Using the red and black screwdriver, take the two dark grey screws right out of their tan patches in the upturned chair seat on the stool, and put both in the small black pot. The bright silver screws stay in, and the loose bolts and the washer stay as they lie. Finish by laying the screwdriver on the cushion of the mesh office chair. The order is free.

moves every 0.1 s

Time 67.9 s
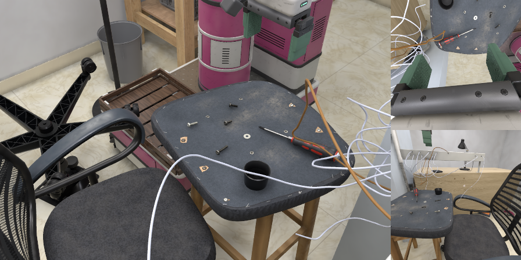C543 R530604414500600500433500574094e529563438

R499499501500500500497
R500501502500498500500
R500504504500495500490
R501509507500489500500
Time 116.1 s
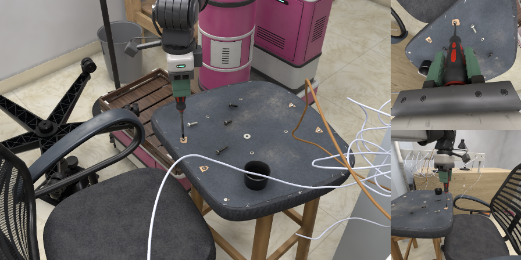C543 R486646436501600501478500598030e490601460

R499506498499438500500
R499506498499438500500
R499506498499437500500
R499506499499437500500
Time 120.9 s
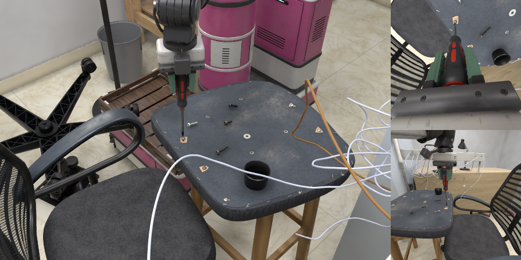C543 R487644435500600500600500504030e491599460

R500499500500519500500
hold
R499499501500501500500
hold
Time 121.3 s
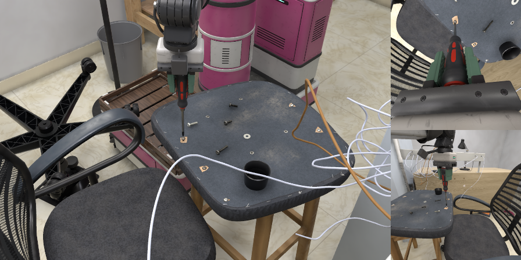C543 R487644435500600500600500495030e491599460

hold
R499499500
R499501500
R499503500
R499504501499498500500
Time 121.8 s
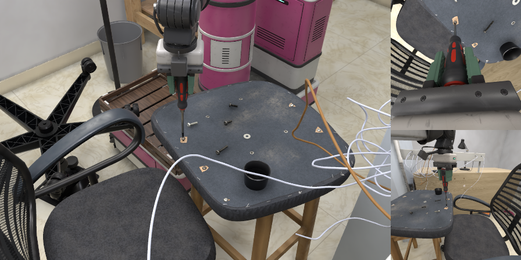C543 R487645435500600500600500495030e491600460

R499506501499491500500
R499506501500481500500
R499506500500464500500
R499506500500448500500
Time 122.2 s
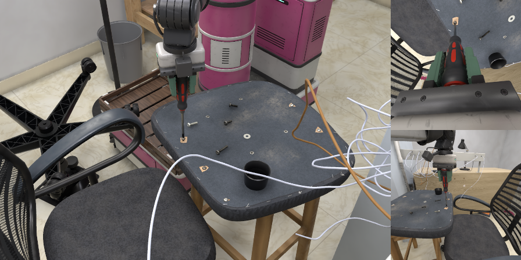C543 R487646435500600500595500530030e491600460

R498506500500439500500
R498506500500438500500
R498506500499438500500
R498506500499437501500
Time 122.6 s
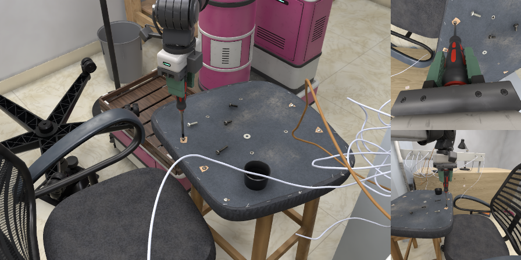C543 R487646436501600501551499586030e490600460

R498506500499437501500
R498506499499437500500
R498506499499437500500
R499506498499437500500
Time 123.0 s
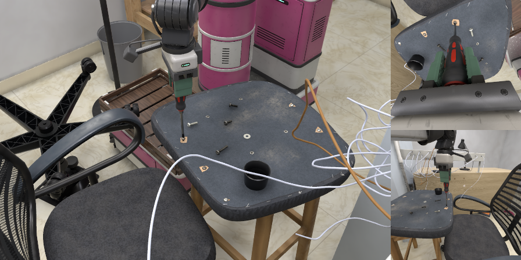C543 R486646436501600501458500591030e490600460

R499506498499438500500
R499506498499438500500
R500506498499437500500
R500506499499437500500
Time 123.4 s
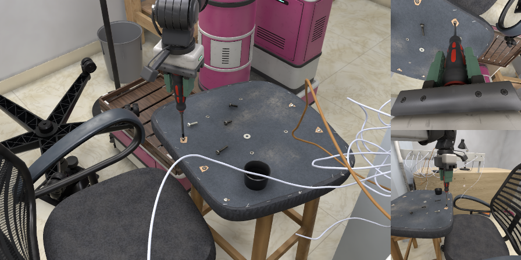C543 R486646435500600501408500539030e490600459

R500506499499437499500
R500506499499437499500
R501506499499437499500
R501506499499436499500
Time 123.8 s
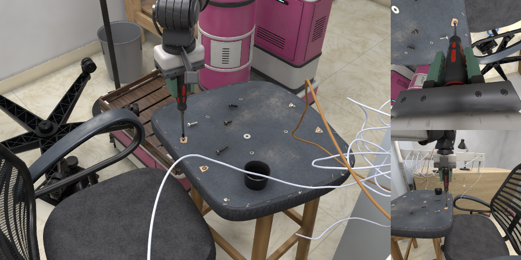C543 R486646435499600501415500447030e491600459

R501506499499435499500
R501506499500434499500
R501506500500435499500
R501506500500436499500
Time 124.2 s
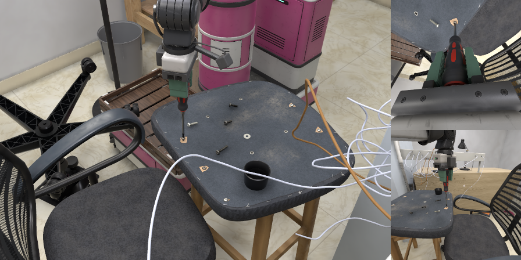C543 R487646435499600500488500401030e491600459

R501506501500437499500
R501506501500437499500
R500506501500437499500
R500506501500437499500
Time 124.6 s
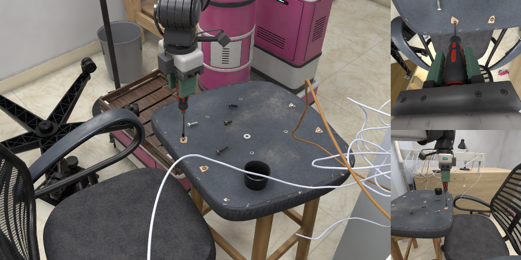C543 R487646435500600500567500426030e491600459

R500505501500441500500
R500501501500467500500
R499495501500499500500
R499493500500530500500
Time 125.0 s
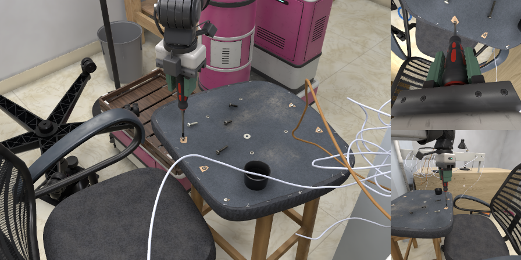C543 R487645435500600500586500449030e491600460

R499493500500549500500
R499496499500558500500
R499497500500560500500
R499498500500561500500
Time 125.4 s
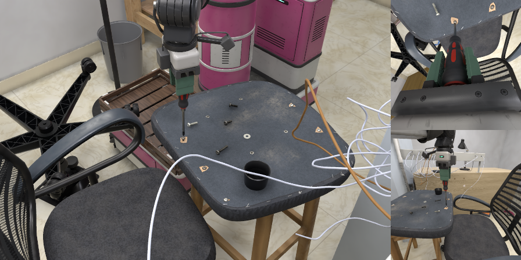C543 R487644435500600500524500403030e491599459

R499498500500561500500
R498498500500562500500
R498498500500563500500
R498499501500564500500
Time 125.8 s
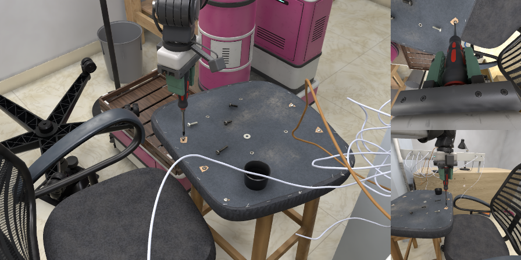C543 R487644435500600500441500419030e491598459

R499499501500564500500
R499498501500563500500
R499498501500562500500
R498498501500561500500
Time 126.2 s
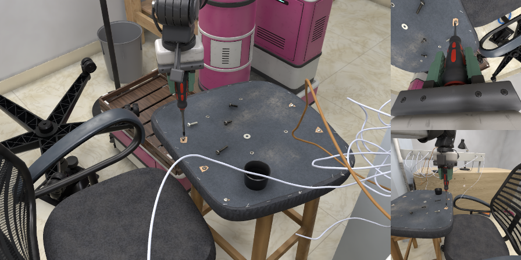C543 R486644435500600500400500493030e490598459

R499499501500561500500
R499499501500561500500
R499499501500561500500
R499498501500561500500
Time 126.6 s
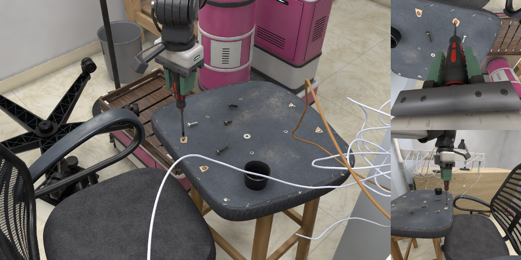C543 R486644435500600500429500571030e490599460

R500498501500561500500
R500498501500561500500
R500499501500561500500
R500499501500561500500
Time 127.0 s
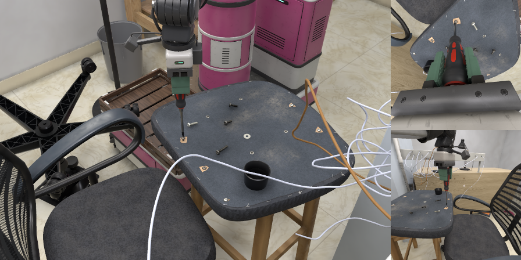C543 R487644435500600500506500600030e490599460

R500498501500561500500
R500498501500561501500
R500498500500561501500
R500499500500561500500
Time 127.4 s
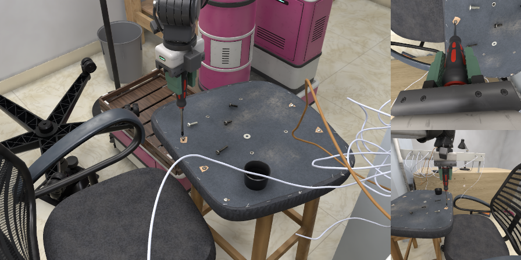C543 R487644435500600500579500561030e491598460

R500498500499561500500
R500498500500560500500
R500498500500542500500
R499499500500519500500
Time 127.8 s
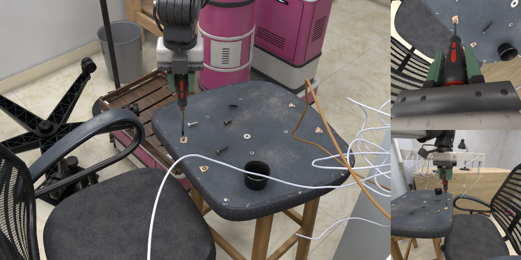C543 R487644435500600500600500497030e491598460

hold
R499499500500501500500
hold
hold
R500499501
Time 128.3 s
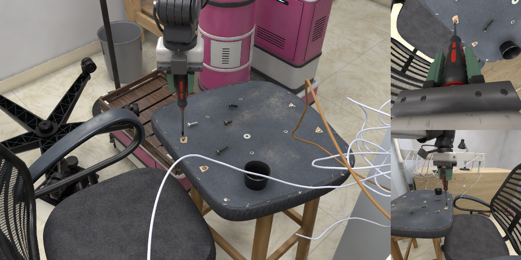C543 R487644435500600500600500495030e491599460

R500501501
R500503501
R500504501500498500500
R500506501500491500500
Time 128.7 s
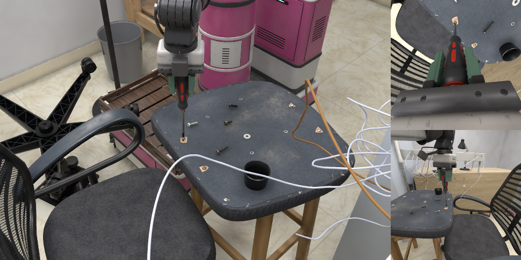C543 R487645435500600500600500497030e491600460

R499506500500481500500
R499506500500464499500
R498506501500448500500
R499506501500439500500
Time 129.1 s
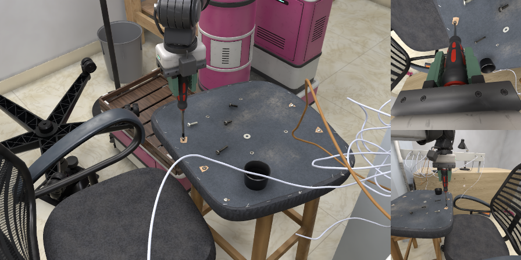C543 R487645435500600500592500539030e491600460

R498506500500438500500
R498506500500438500500
R498506500500437500500
R498506500499437500500
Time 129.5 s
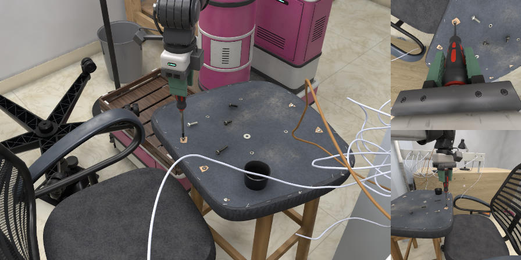C543 R487645436500600501521499598030e491600460

R498506499499437500500
R499506499499437500500
R499506498499437500500
R499506498499438499500
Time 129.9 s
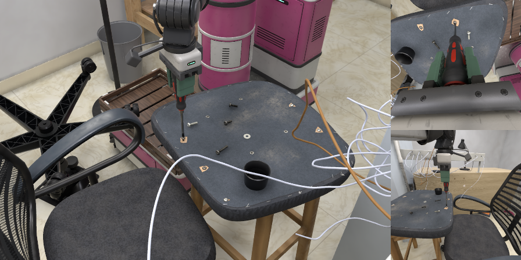C543 R486645436500600501440499580030e491600460

R499506498499438499500
R500506498499437499500
R500506498499437499500
R500506498499437499500
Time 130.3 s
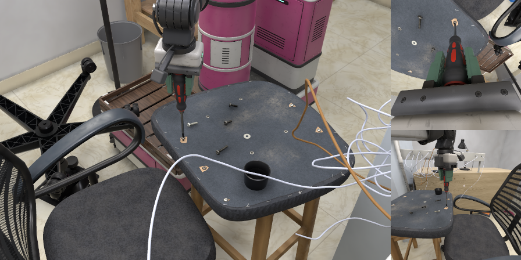C543 R486645435499600501400499508030e491600459

R501506499499437499500
R501506499499437499500
R501506499499436499500
R501506499500435498500
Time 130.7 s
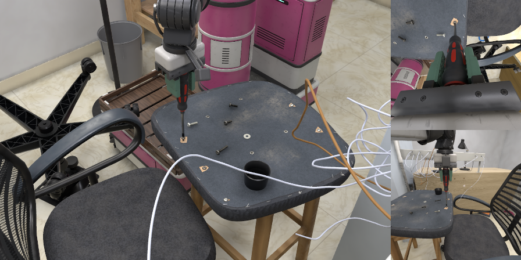C543 R487645435499600500429499429030e491600459

R501506500500434498500
R501506500500434498500
R501506501500436499500
R501506501500437499500
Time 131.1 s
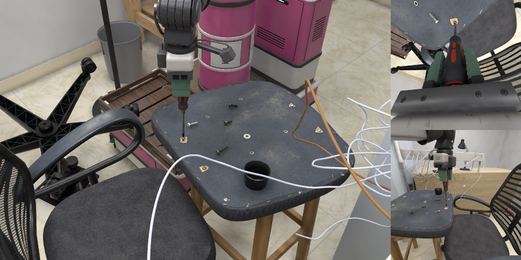C543 R487645435499600500509500400030e491600459

R501506501500437499500
R501506501500437499500
R500506501500437499500
R500505501501441499500
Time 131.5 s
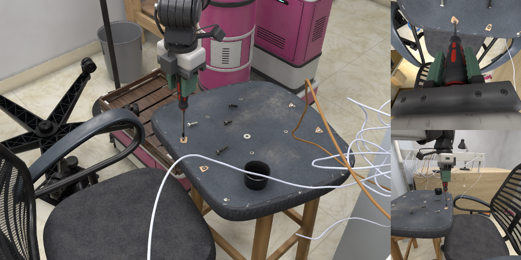C543 R487645435500600500581500442030e491600460

R500501501500467499500
R500495501500499500500
R499493500500530500500
R499493499500549500500
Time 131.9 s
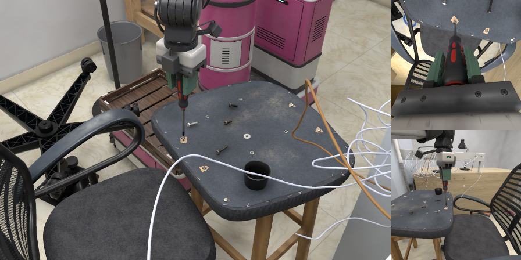C543 R487644435500600500576500435030e491599460

R499496499500558499500
R499497500500560500500
R499498500500561500500
R499498500500561500500
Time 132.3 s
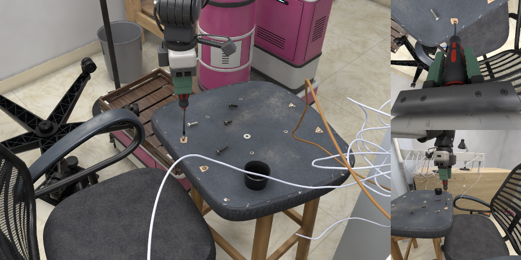C543 R487643435500600500503500400030e491598459

R498498500500562500500
R498498501500563500500
R498499501500564500500
R499499501500564500500
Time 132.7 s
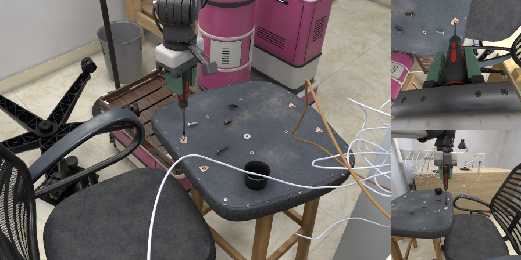C543 R487643435500600500425500434030e491598459

R499499500500563500500
R499498501500562500500
R498498501500561500500
R499498502500561500500
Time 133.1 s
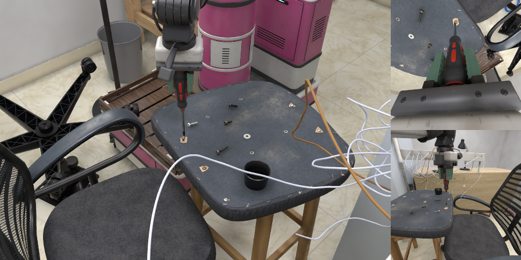C543 R487643435500600500401500514030e491598459

R499499501500561500500
R499499501499561500500
R499498501499561500500
R500498502500561500500
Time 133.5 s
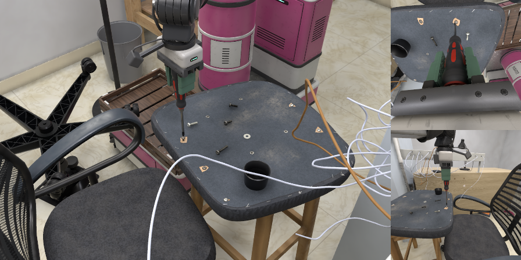C543 R487643435500600500446500584030e491598460

R500498501500561500500
R500499501500561500500
R500498501500561500500
R500498501500561500500
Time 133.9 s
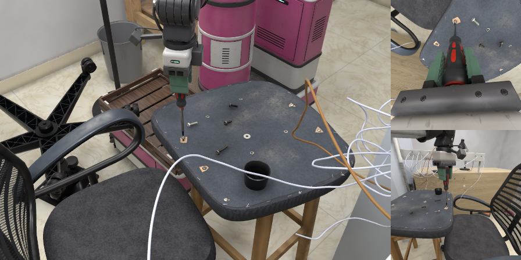C543 R487643435500600500527500596030e491598460

R500498500500561500500
R500499500500561500500
R500499500500561500500
R500499500500562500500
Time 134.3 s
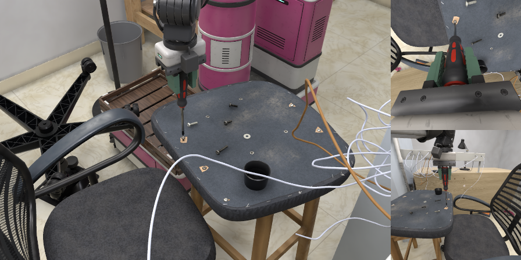C543 R487643435500600500590500543030e491598460

R500498500499560500500
R500498500499542500500
R500498500500519500500
R499499500
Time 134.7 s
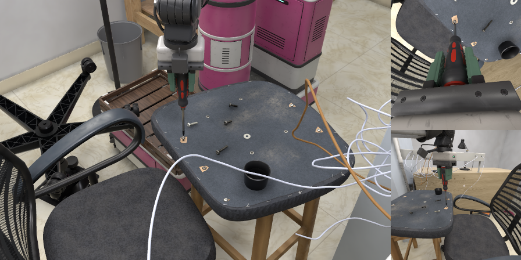C543 R487643435500600500600500495030e491598460

hold
R499498501500500500500
hold
hold
R499500501
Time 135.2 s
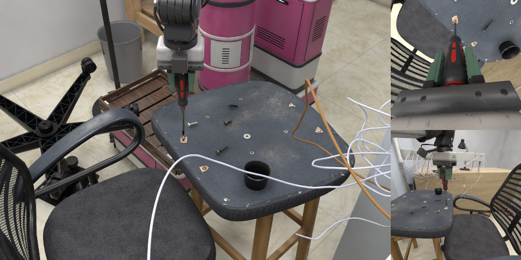C543 R487643435500600500600500495030e491598460

R499502501
R499503500
R499504500500499500500
R499506500500491500500
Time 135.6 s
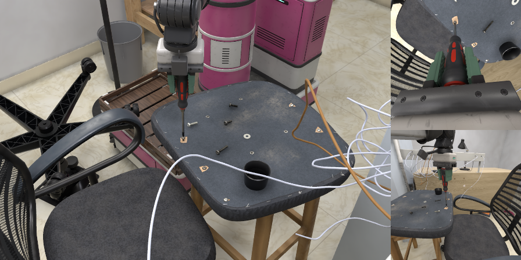C543 R487645435500600500600500496030e491600460

R499506501500480500500
R499506501500463500500
R499506501500449500500
R498506501500440500500
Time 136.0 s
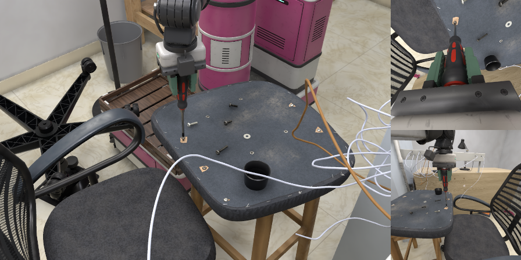C543 R487645435500600500595500530030e491600460

R498506500500438500500
R498506500500437500500
R498506500500437500500
R498506500499437500500
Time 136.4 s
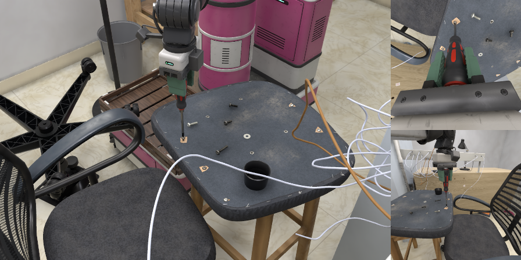C543 R487645436500600501531499595030e491600460

R499506499499437500500
R499506499499437500500
R499506499499438500500
R499506499499438499500
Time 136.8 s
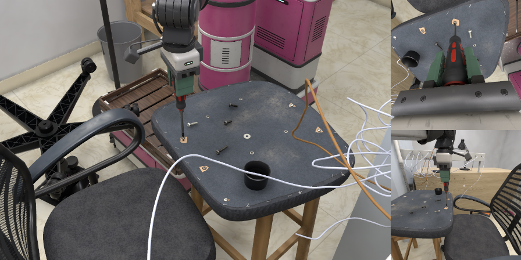C543 R486645436500600501449500586030e491600460

R499506498499437500500
R500506498500437500500
R500506498499437499500
R500506499499437499500
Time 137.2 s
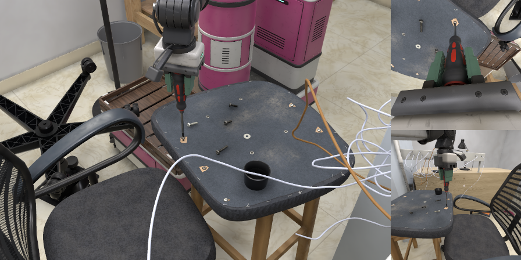C543 R486645435499600501402499518030e491600459

R500506499499437499500
R501506499499437499500
R501506499500436499500
R501506499500435499500
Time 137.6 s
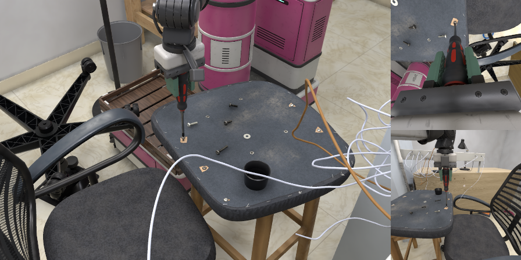C543 R486645435499600500422500437030e491600459

R501506500500434499500
R501506500500435499500
R501506501500436499500
R501506501500437499500
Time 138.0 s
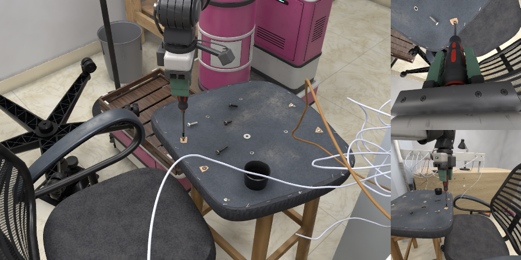C543 R487645435499600500499500400030e491600459

R501506501500437499500
R500506501500437499500
R500506501501437499500
R500506501500441499500
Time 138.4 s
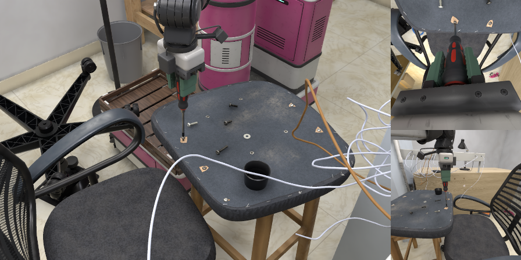C543 R487645435500600500575500434030e491600460

R500506501500460500500
R500506501500482500500
hold
hold
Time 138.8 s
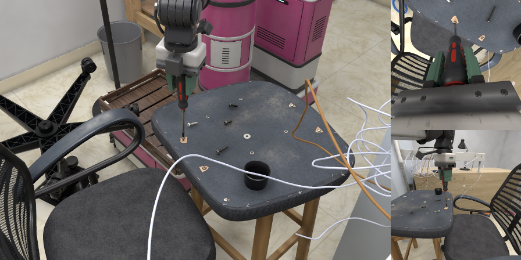C543 R487645435500600500593500464030e491600460

R499503501
R499499501500501499500
R499494501500508500500
R500489500501518500500
R500487499500535500500
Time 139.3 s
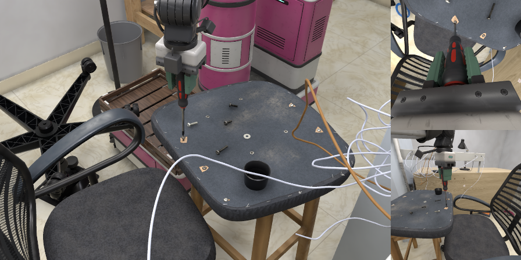C543 R487643435500600500589500454030e491598460

R501489497500550500500
R502493495500559500500
R503497492500561500500
R504499491500561500500
